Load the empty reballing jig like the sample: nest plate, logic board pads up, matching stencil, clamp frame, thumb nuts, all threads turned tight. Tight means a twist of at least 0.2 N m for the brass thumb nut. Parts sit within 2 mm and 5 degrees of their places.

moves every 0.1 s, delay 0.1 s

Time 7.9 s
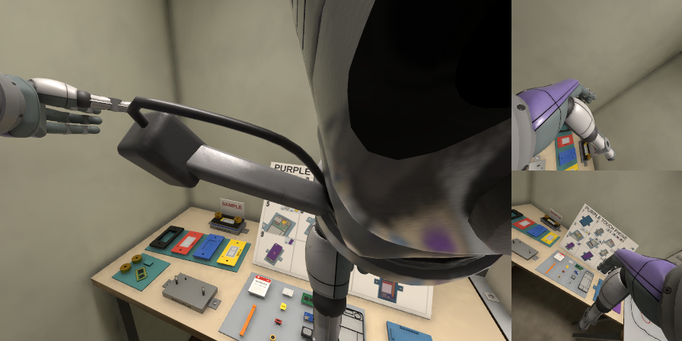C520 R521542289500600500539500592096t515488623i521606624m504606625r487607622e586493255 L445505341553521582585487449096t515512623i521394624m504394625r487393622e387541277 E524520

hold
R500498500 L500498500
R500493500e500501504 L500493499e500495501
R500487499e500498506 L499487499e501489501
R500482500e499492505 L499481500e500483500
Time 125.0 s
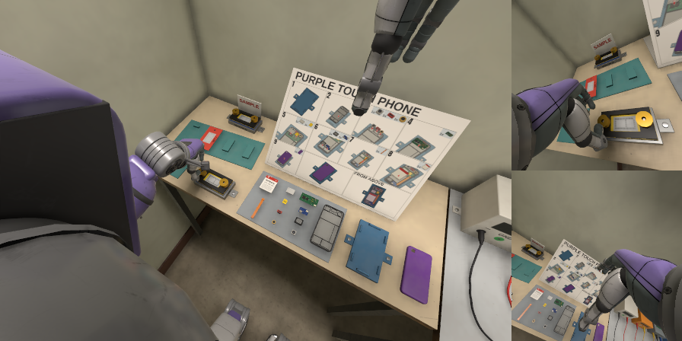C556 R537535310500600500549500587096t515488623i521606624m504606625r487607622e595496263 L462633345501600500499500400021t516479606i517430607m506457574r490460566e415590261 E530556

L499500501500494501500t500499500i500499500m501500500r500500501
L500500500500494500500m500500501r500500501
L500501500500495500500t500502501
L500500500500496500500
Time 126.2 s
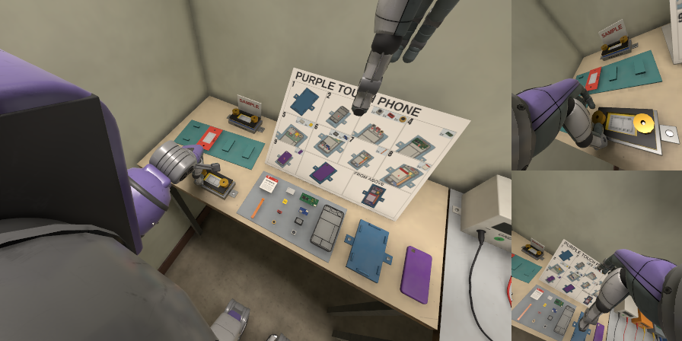C556 R537535310500600500549500587096t515488623i521606624m504606625r487607622e595496263 L461640345500600500513500401020t517478607i517429607m506457575r490460566e421594259 E530556

hold
hold
hold
Lt501495500i501505501
L500500499
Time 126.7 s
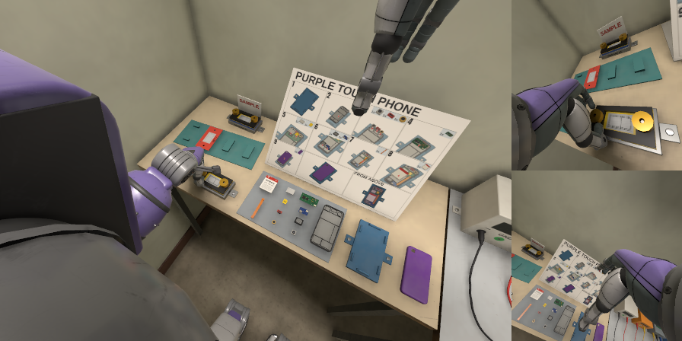C556 R537535310500600500549500587096t515488623i521606624m504606625r487607622e595496263 L461641345500600500513500401020t517478607i517429607m506457575r490460566e421594259 E530556

Li500505500
L500499500500499500500t500498500i500506500
L500499500i500506500
Lt500499499i501504498
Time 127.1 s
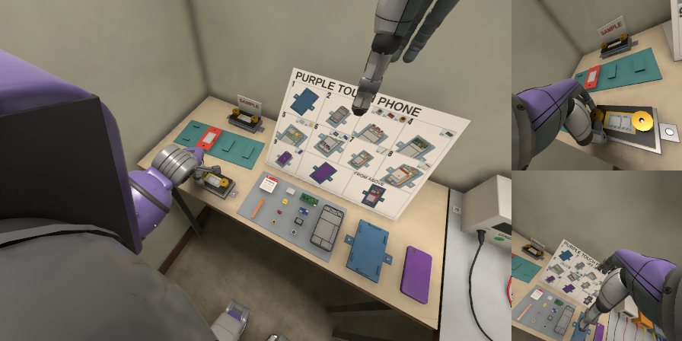C556 R537535310500600500549500587096t515488623i521606624m504606625r487607622e595496263 L461641345500600500514500401013t517473607i517435609m506457574r490460566e421594259 E530556

Lt501489495i503512493m500500497r500500498
Lt502480490i504519487r500500497
Lt502478489i504521486m500500497
L501499499500502500500t502477488i504523485m501500497r500500497
L501499500500508500500t502476488i503524485m501500497r500500497
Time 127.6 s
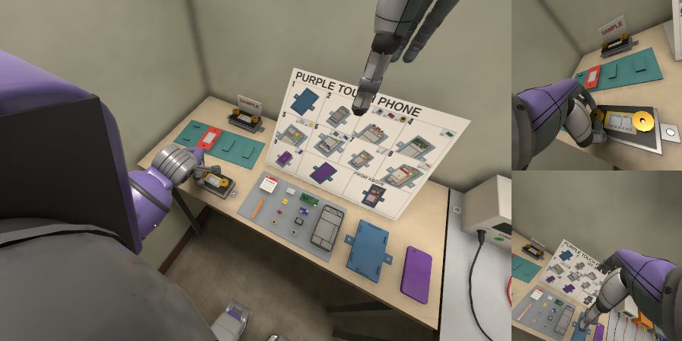C556 R537535310500600500549500587096t515488623i521606624m504606625r487607622e595496263 L461641345500600500513500401011t518472606i518435608m506457571r490460563e421594259 E530556

L500500500500515500500m500500497e479486507
L500500500500518500500i505524484m500500497r500500497
L501500500500519500500
L501500500500518500500m500500497r500499497
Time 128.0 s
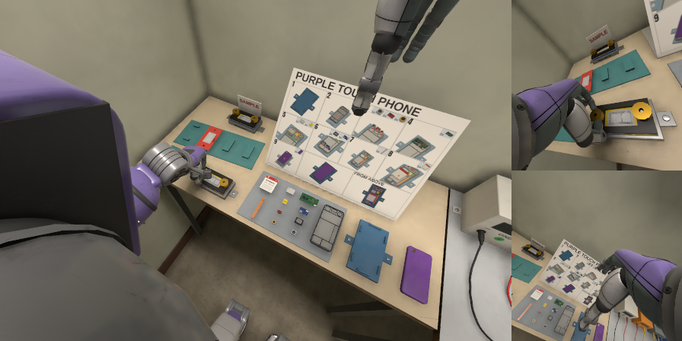C556 R537535310500600500549500587096t515488623i521606624m504606625r487607622e595496263 L461641345500600500492500400011t518472607i518435609m506457567r490460560e414590261 E530556

L500500500500517500500
L500500500500510500500
L500500500500504500500t502476487m500499498r500499499
hold
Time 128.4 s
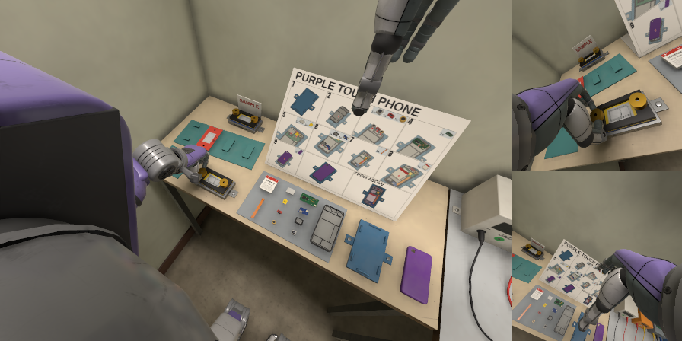C556 R537535310500600500549500587096t515488623i521606624m504606625r487607622e595496263 L461641345500600499473499404011t519472607i517436609m506457565r490459557e407583265 E530556

hold
L501500499500507500500m500499499r500499499
L501500500500515500500
L501500500500519500500
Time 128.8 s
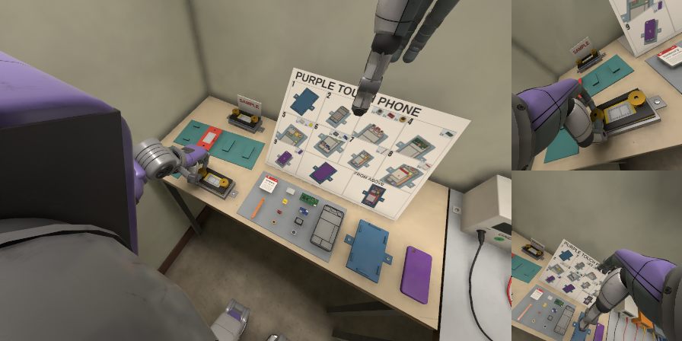C556 R537535310500600500549500587096t515488623i521606624m504606625r487607622e595496263 L461641346500600499462499407011t519472607i517436609m506455563r490457556e403579268 E530556

L501500499501519500500
L501500499500519500500
L501500499500517499500
L501500499500511499500
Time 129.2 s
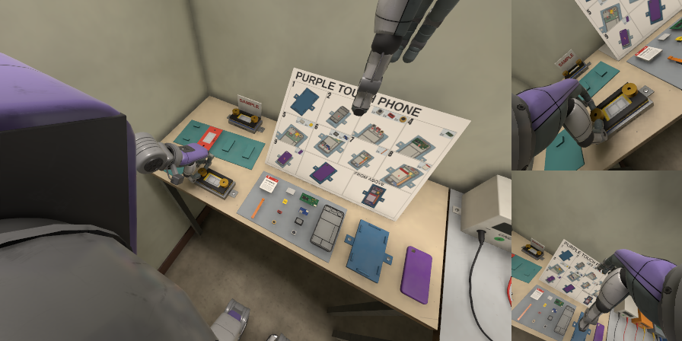C556 R537535310500600500549500587096t515488623i521606624m504606625r487607622e595496263 L461641346500600499441499420011t519472607i517435609m506455563r490457556e398570275 E530556

hold
L501500499
hold
L501500499500502500500
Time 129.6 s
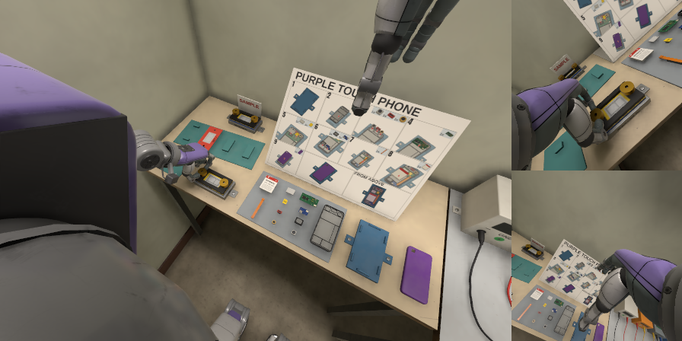C556 R537535310500600500549500587096t515488623i521606624m504606625r487607622e595496263 L461641346500600499436500423011t520471607i517435609m506455563r490457556e396566279 E530556

L501500499500508500500
L502500499500515500500
L502500498500518500500
L502500498500519500500
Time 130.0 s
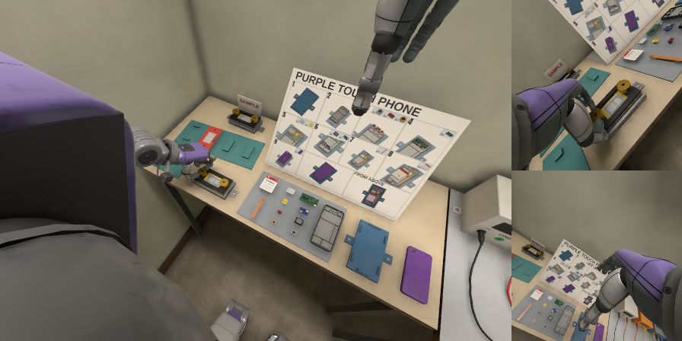C556 R537535310500600500549500587096t515488623i521606624m504606625r487607622e595496263 L462641346500600499425500434011t520472607i517435609m506455563r490457556e395560284 E530556

L501500499500519500500
L501500499501517500500
L501500499501511500500t499477487e502495507
L501500498500505500500
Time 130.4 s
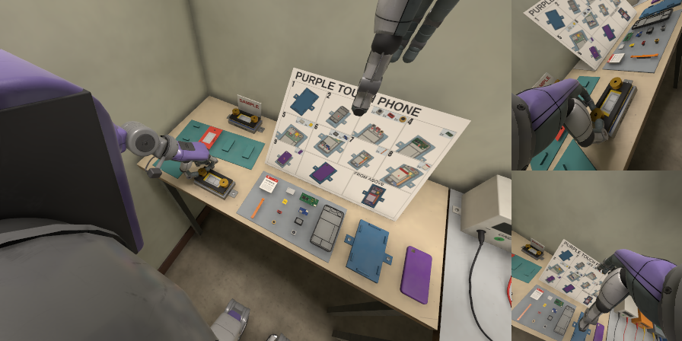C556 R537535310500600500549500587096t515488623i521606624m504606625r487607622e595496263 L462641346500600500411500455011t521471607i517435609m506455563r490457556e396551295 E530556

hold
hold
L500500499500509500500
L500500499500516500500
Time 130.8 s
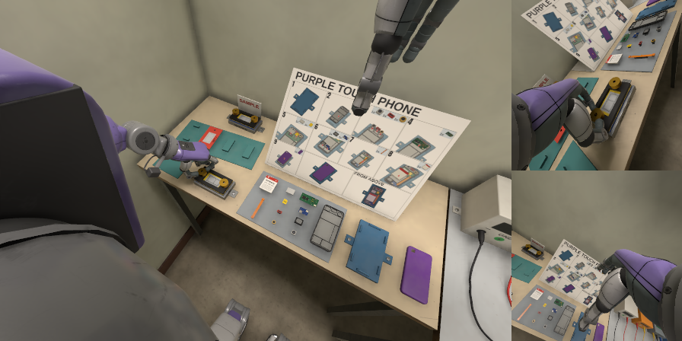C556 R537535310500600500549500587096t515488623i521606624m504606625r487607622e595496263 L462641346500600500410500457011t521471607i517435609m506455563r490457556e396550295 E530556

L501500499500519500500
L501501498500520500500t497477487i506525483
L501500498500520500500
L500500498500519500500
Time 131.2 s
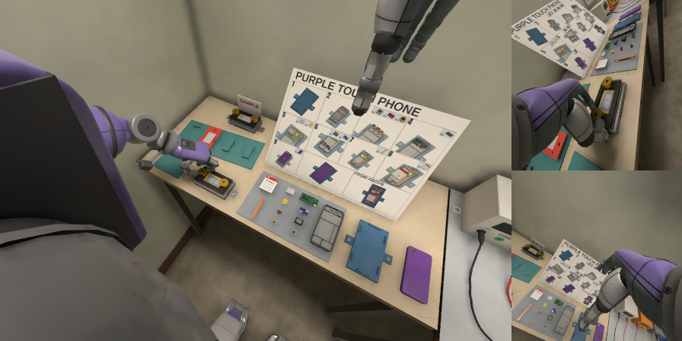C556 R537535310500600500549500587096t515488623i521606624m504606625r487607622e595496263 L462641346500600500401500486011t521471607i517435609m506455563r490457556e399557295 E530556

L500500498500512500500
hold
hold
L500500498500509500500
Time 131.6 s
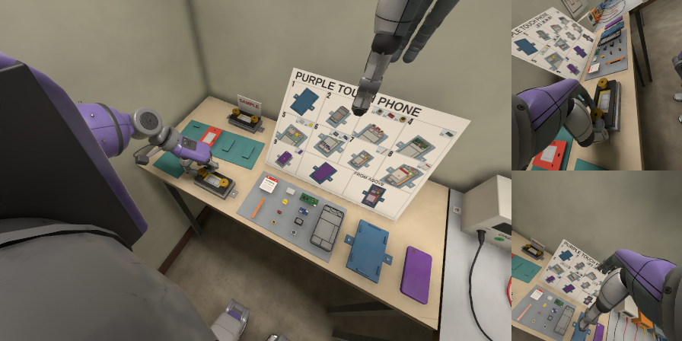C556 R537535310500600500549500587096t515488623i521606624m504606625r487607622e595496263 L462641346500600500400500495011t521471607i517435609m506455563r490457556e400558295 E530556

L500500498500517500500
L500500498499520500500
L500501497499520500500t495477487i506526482
L500501496500520501500
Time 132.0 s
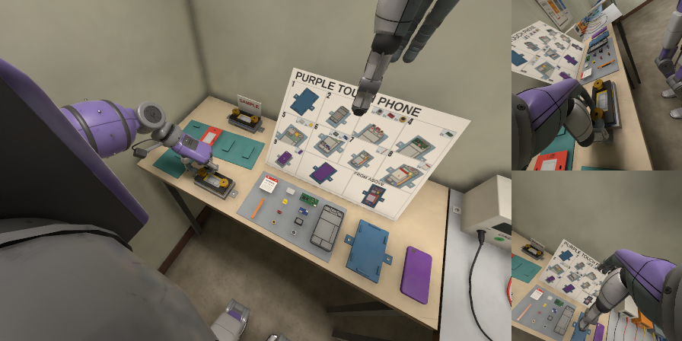C556 R537535310500600500549500587096t515488623i521606624m504606625r487607622e595496262 L462641346501600500401501517011t520471607i517435609m506455563r490457556e403562297 E530556

L500500496500519501500
L499500497500513501500
hold
hold
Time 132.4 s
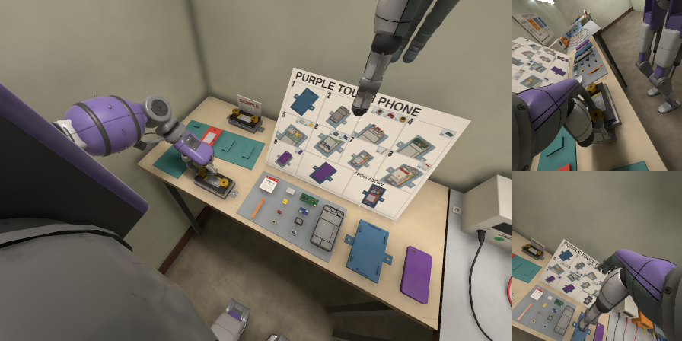C556 R537535310500600500549500587096t515488623i521606624m504606625r487607622e595496263 L462641346500600500407500536011t520471607i517435609m506455563r490457556e407565300 E530556

hold
Lt497488494i503515492
Lt501500500i500501500
Lt500501500i500499500
Lt500502500i500498500
Lt500502500i500498500
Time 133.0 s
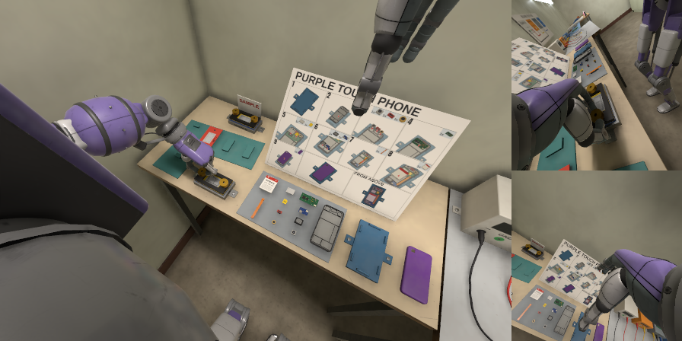C556 R537535310500600500549500587096t515488623i521606624m504606625r487607622e595496263 L462641346500600500407500537013t521472608i517434610m506455563r490457556e407565300 E530556

Lt500503500i500498500
Lt498506500i499494498m500501504r500501504
Lt497504499m500501506r500501505
Lt497502499i500497499m500500506r500501505
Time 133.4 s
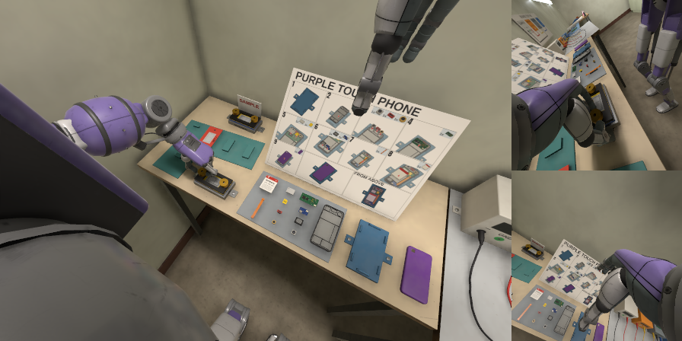C556 R537535310500600500549500587096t515488623i521606624m504606625r487607622e595496263 L462641346500600500407500537018t520476607i517431609m506455563r490457557e407565300 E530556

Lm500500506r500501505
Li500501500m500500505r500501505
Lm500501504r500501504
L501496500500498500500
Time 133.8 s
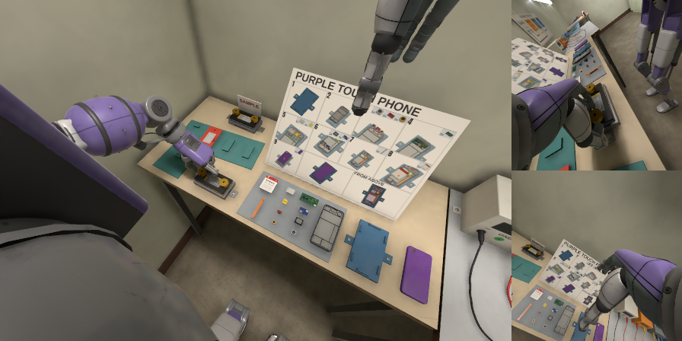C556 R537535310500600500549500587096t515488623i521606624m504606625r487607622e595496263 L462641346500600500407500537021t517478606i517428608m506456572r490459564e407565300 E530556

L502488499500493500500m500500501
L504487497500482500500m500500501
L507493495500468500500e479475490
L509499494500462500500
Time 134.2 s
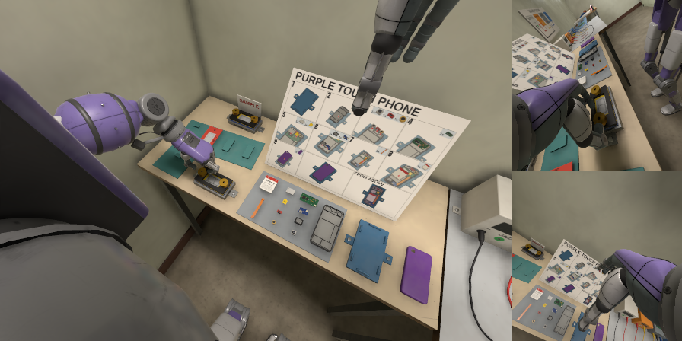C556 R537535310500600500549500587096t515488623i521606624m504606625r487607622e595496263 L464637345499600500402499518021t517478606i517428608m506456574r490459566e401558297 E530556

L508500495500466499500
L508500495500470499500
L507500495500472500500e494490496
L509499495500473499500e495507486
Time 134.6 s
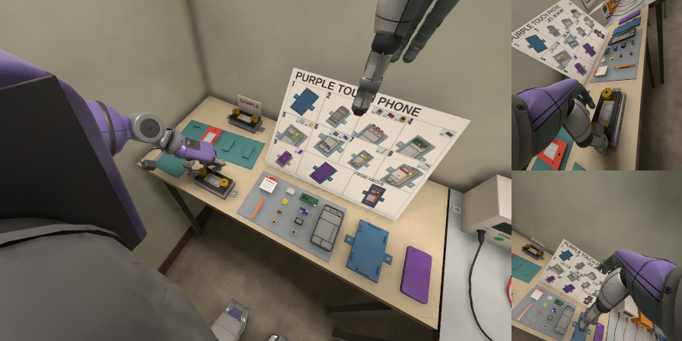C556 R537535310500600500549500587096t515488623i521606624m504606625r487607622e595496263 L467637343499600500405499468020t517478606i517428608m506457574r490459566e396550296 E530556

L509500495500474499500e496528471
L507500496500472500500e501542462
L507500495500465500500e511558449
L509500495500459500500
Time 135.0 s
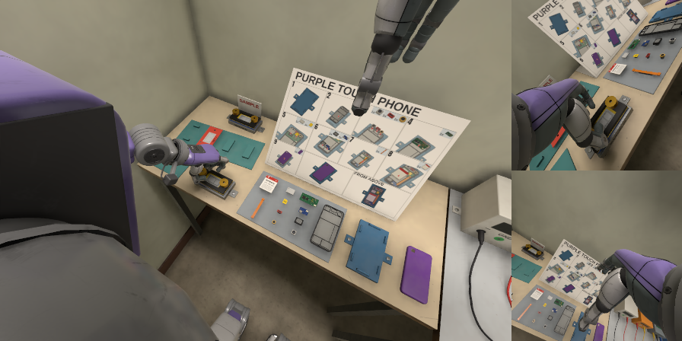C556 R537535310500600500549500587096t515488623i521606624m504606625r487607622e595496263 L471637340500600499426500432020t517478606i517428608m506457574r490459566e397567279 E530556

L509500495501455501500
L511499495501454501500
L512500494500454501500
L512501493500456501500
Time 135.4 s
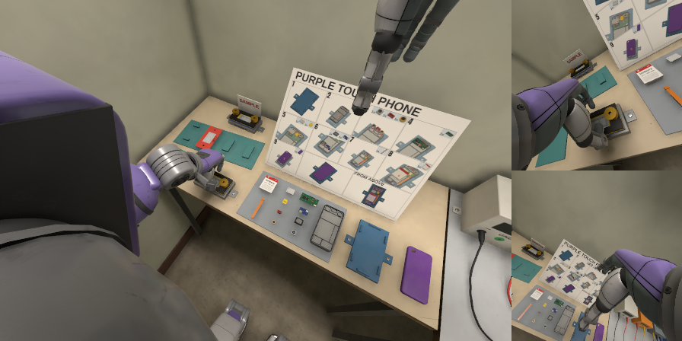C556 R537535310500600500549500587096t515488623i521606624m504606625r487607622e595496263 L475636338501600500484500401020t517478606i517428608m506457574r490459566e419593260 E530556

L512503493500460501500
L510505495500469501500e547518493
L507509497500482500500
L504512499499494500500
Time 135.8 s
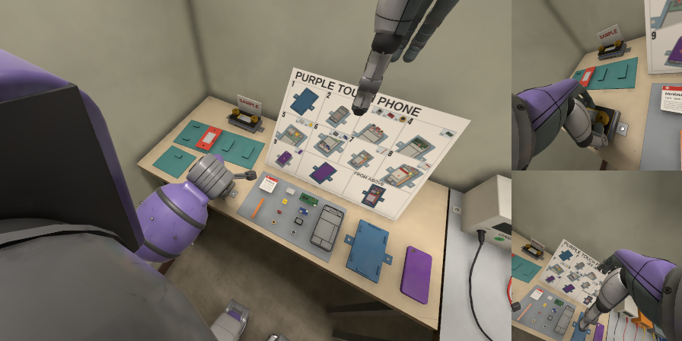C556 R537535310500600500549500587096t515488623i521606624m504606625r487607622e595496263 L479638335500600500538500407020t517478606i517428608m506457574r490459566e439602255 E530556

L501510499
L501504500
hold
hold
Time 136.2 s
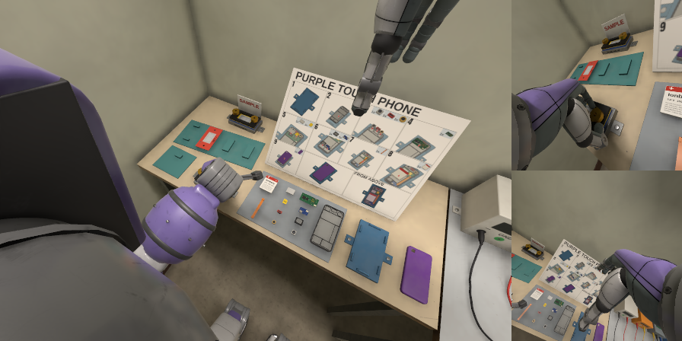C556 R537535310500600500549500587096t515488623i521606624m504606625r487607622e595496263 L479641335500600499540499408020t517478606i517428608m506457574r490459566e440602255 E530556

L500500501501501500500t500498500i501502500
Lt500495500i501505500
L501500500
L501499500500501501500i500505500
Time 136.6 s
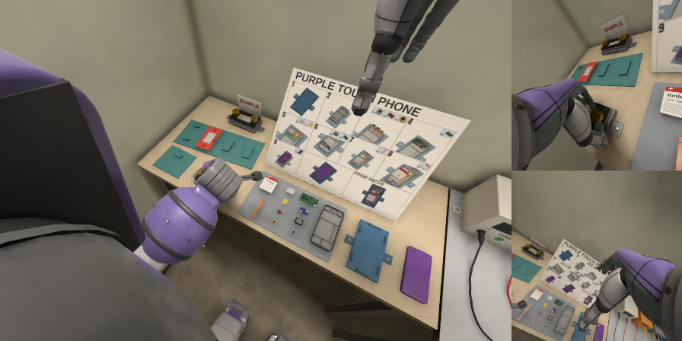C556 R537535310500600500549500587096t515488623i521606624m504606625r487607622e595496263 L479641335500600500539500408015t517474606i518432608m506457574r490459566e440602255 E530556

Li500505500
Lt500499500i500505500
Lt500498499i501504498m500500499
Lt501488495i503512493m500500497r500500498
Lt502480490i504519488r500500497
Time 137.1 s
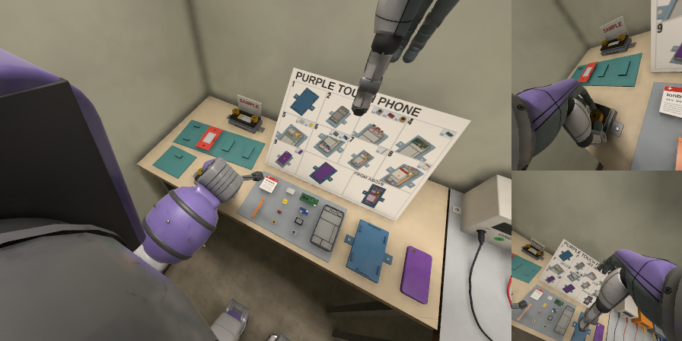C556 R537535310500600500549500587096t515488623i521606624m504606625r487607622e595496263 L479641336499600500539500408012t517473607i518435608m506457574r490459566e440602255 E530556

L500500500500501500500t502478489i504521487m500500497
L501500500500508500500t503476488i504523486m500500497r500500497
L501500500500515500500m500500497r500500497
L500500500500518500500i505524485m500500497
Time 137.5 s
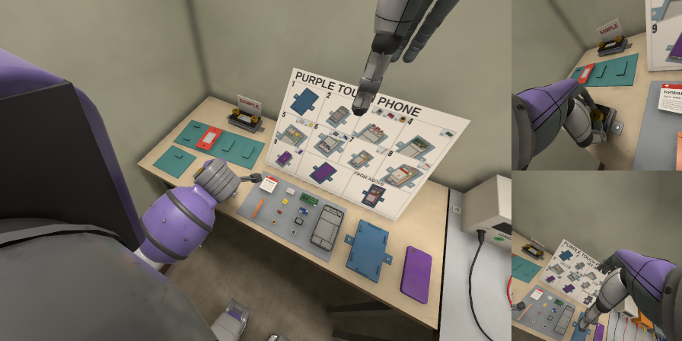C556 R537535310500600500549500587096t515488623i521606624m504606625r487607622e595496263 L479641336499600500528500404011t518472607i517435608m506456569r490459561e435601256 E530556

L500501500500518500500t502476487m500500497r500500497
L500501500500518500500
L500501500500517500500m500500497r500499497
L500501500500511500500
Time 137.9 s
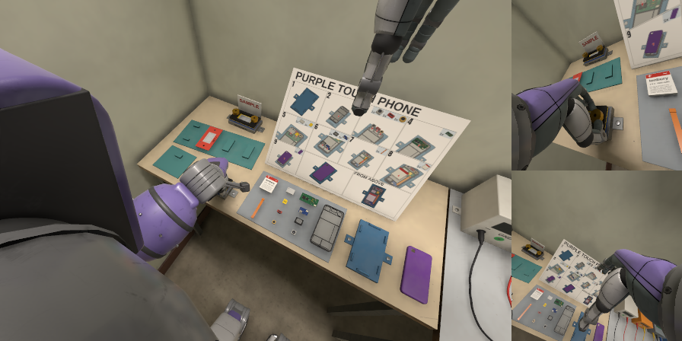C556 R537535310500600500549500587096t515488623i521606624m504606625r487607622e595496263 L479641336499600500504500400011t518472607i517435608m506456566r490459559e427598257 E530556

hold
Lm500499498r500499499
hold
L500501500500501500500
L500501500500507500500
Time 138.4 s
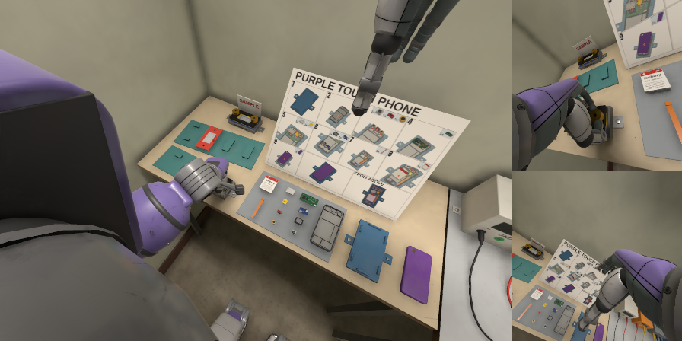C556 R537535310500600500549500587096t515488623i521606624m504606625r487607622e595496263 L479641336500600500497500400011t518472607i517435608m506455563r490458556e423596259 E530556

L500501500500514500500
L500501500500518500500e475483514
L500501501500519500500
L500501501500518500500
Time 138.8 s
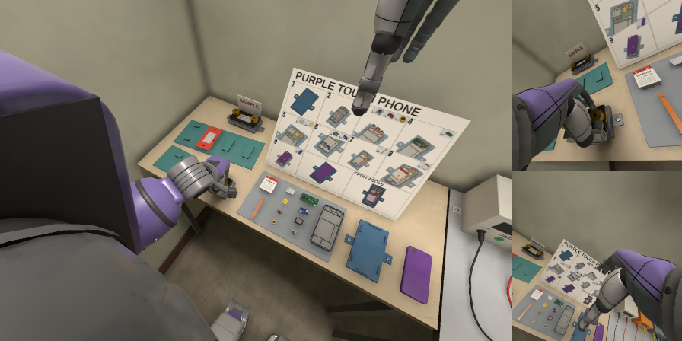C556 R537535310500600500549500587096t515488623i521606624m504606625r487607622e595496263 L479641336500600500476500403011t519472607i517435608m506455563r490458556e414589264 E530556

L500501500500517500500
L500500500500511500500
hold
hold
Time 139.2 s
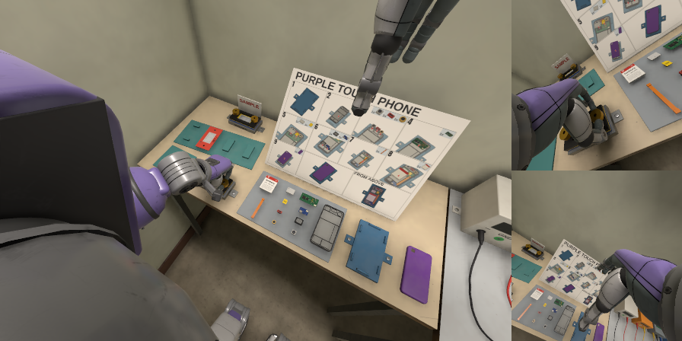C556 R537535310500600500549500587096t515488623i521606624m504606625r487607622e595496263 L479641336500600500457500410011t519472607i517435608m506455563r490458556e409584268 E530556

L501501500501508500500
L501501500501516500500
L501501500500518500500
L501501500500519500500
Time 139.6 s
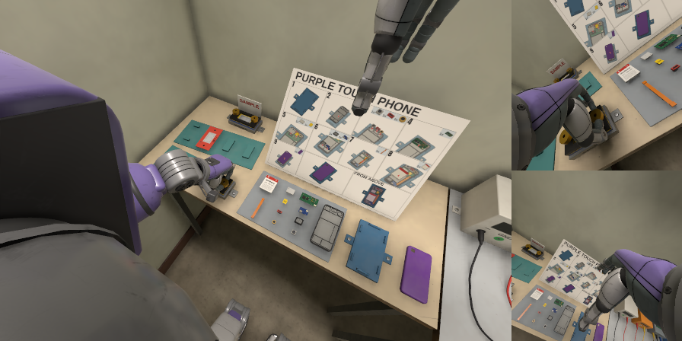C556 R537535310500600500549500587096t515488623i521606624m504606625r487607622e595496263 L479641336500600501444500417011t519472607i517435609m506455563r490458556e405579274 E530556

L501501500500519500500
L501501500500517500500
L501501500500511500500
hold
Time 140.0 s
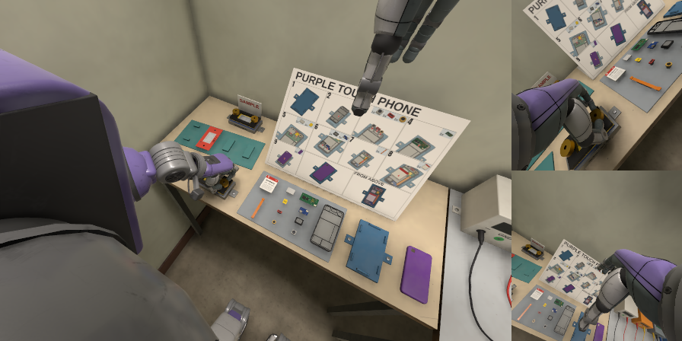C556 R537535310500600500549500587096t515488623i521606624m504606625r487607622e595496263 L479641336499600500427500432011t520472607i517435608m506455563r490458556e401571282 E530556

hold
L501501500500508499500t498476487i505524484r500499499
L501501500500516499500
L501501500500519500500
